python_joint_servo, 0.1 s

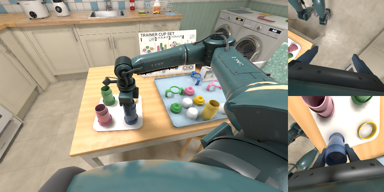R joints 89 44 -99 109 -93 81 10, 424 -166 104, -1 0 -100, 83 -56 -1, 56. L joints 21 109 14 123 -53 108 -142, 262 361 372, 0 0 -100, 0 100 0, 110. Torso joints 344. Base. Head -32 45. Camera 98 -43 524, 60 -37 -71, -53 -85 0
right.servo_j([1.556, 0.762, -1.735, 1.907, -1.626, 1.414, 0.177])
right.gripper.move(0.056)
left.servo_j([0.372, 1.909, 0.248, 2.145, -0.931, 1.886, -2.485])
left.gripper.move(0.110)
torso.move(0.344)
base.move(0.000, 0.000, 0.000)
head.move(-0.554, 0.787)

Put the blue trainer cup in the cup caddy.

right.servo_j([1.552, 0.763, -1.737, 1.902, -1.630, 1.410, 0.173])
right.gripper.move(0.046)
